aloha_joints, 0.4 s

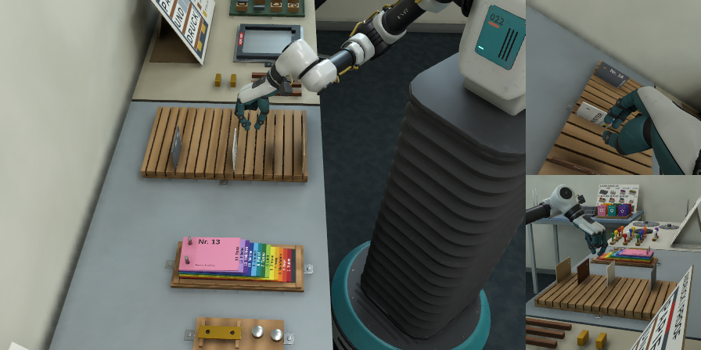R joints -12 36 121 5 -81 64, 382 -406 947, 8 6 -99, 70 -71 2, 10, tips 15 35 125, 24 60 126, 6 59 126, -10 40 66, -21 39 59. Torso joints 438. Base. Camera 976 411 1853, -41 -54 -74, -79 61 0
[-0.217, 0.626, 2.116, 0.079, -1.407, 1.121, 0.10, 0.015, 0.035, 0.125, 0.024, 0.060, 0.126, 0.006, 0.059, 0.126, -0.010, 0.040, 0.066, -0.021, 0.039, 0.059, 0.438, 0.000, 0.000, 0.000]

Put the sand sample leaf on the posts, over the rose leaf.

[-0.341, 0.720, 2.120, 0.081, -1.225, 1.160, 0.10, 0.015, 0.035, 0.125, 0.024, 0.060, 0.126, 0.006, 0.059, 0.126, -0.010, 0.040, 0.066, -0.021, 0.039, 0.059, 0.438, 0.000, 0.000, 0.000]
